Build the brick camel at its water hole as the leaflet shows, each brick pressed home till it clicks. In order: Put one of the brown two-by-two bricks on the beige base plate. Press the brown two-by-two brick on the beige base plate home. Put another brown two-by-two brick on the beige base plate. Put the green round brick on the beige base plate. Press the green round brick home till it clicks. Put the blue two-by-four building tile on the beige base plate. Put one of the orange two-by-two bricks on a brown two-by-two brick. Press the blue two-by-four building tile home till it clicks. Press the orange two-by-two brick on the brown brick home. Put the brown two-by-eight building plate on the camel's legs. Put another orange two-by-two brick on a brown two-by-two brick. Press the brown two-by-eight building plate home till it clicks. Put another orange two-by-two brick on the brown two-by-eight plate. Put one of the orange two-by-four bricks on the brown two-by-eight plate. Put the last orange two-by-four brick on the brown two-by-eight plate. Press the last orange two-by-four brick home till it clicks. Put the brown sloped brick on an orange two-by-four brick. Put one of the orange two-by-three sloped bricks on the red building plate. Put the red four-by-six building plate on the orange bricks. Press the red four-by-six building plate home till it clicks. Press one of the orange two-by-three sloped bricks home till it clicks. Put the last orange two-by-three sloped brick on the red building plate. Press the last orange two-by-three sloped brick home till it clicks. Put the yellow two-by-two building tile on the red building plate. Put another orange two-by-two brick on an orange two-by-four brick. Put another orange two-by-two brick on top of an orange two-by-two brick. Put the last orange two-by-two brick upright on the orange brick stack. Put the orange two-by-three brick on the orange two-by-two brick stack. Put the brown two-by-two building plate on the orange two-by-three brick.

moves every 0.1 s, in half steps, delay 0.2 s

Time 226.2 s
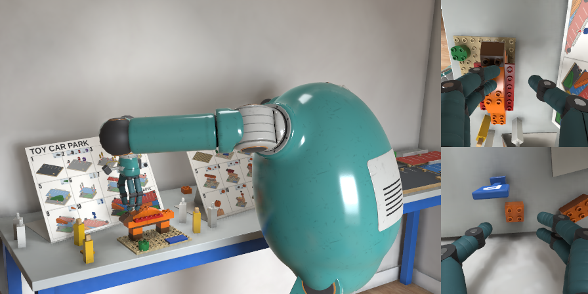C514 R549660817497600506414500449057t500462646i512537647m488537647e599580760 L436650658501600500442501581041t500527646i512474647m488464651e442580584

Lm500510496
Lm500506498
R500502500 Lm500503499
hold
hold
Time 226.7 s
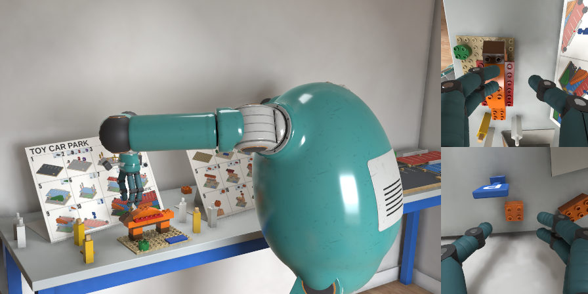C514 R549660817496600506414500449057t500462646i512537647m488537647e599580760 L436648658500600500442500581036t500527646i512474647m488474647e442579584

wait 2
R500518500t500505500i500495500m500495500 L500502500
R499534502
R500548503t500505500i500495500m500495500
R500550503t500506500i500495500m500495500
R502544501t500506500i500495500m500495500
